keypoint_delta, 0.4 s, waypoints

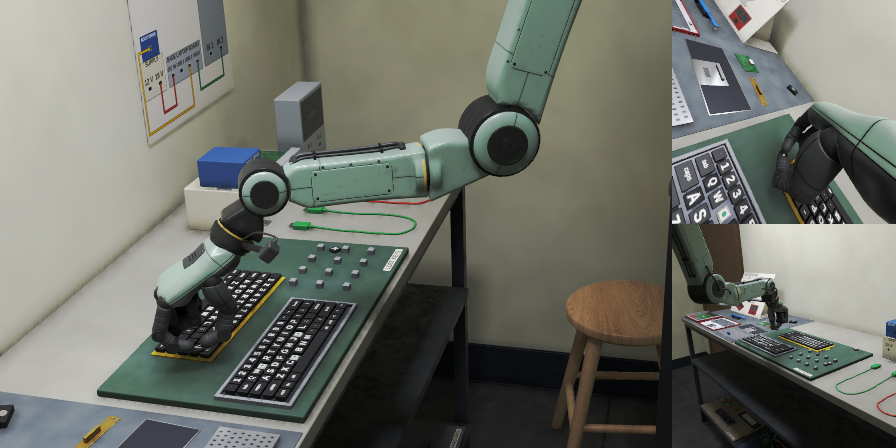R -254 737 1312, 0 100 0, -98 0 -21, 2, tips 23 40 129, 25 70 131, 8 54 76, -13 52 67. Camera 782, -3 39 92, 100 7 0

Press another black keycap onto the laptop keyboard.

R523497500493499507508499494t501506497i501494497m500500500r500500500
